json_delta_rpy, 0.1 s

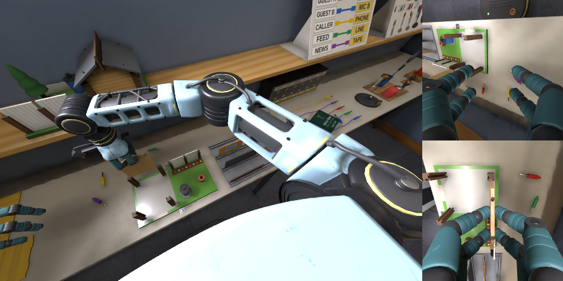R 448 122 976, 3 -1 -100, 100 1 3, 0, tips 19 -7 130, 19 7 130, -19 6 131, -19 -8 130. L 345 365 1002, 0 -50 -87, 0 87 -50, 49, tips 19 33 131, 19 -33 131, -19 -33 131, -19 33 131. Base. Head -26 54. Camera 119 -29 1412, 52 -26 -81, -44 -90 0

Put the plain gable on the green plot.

{"right": {"position": {"x": -0.1, "y": 0.5, "z": -2.2}}, "left": {"grip": 0.45}}
